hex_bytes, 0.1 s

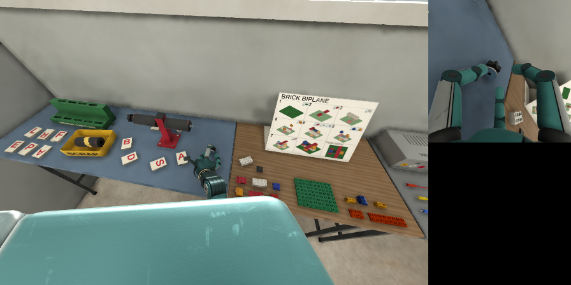R -19 597 403, 17 31 93, 88 -48 0, 51, tips 0 -34 153, 29 17 152, -29 17 152. Base. Head 86 52. Camera 653, 0 79 62, 100 0 0

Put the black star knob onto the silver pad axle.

7F482A7FB8087E67EEA3E8007E87FF8228198017E28137FF800800800800800
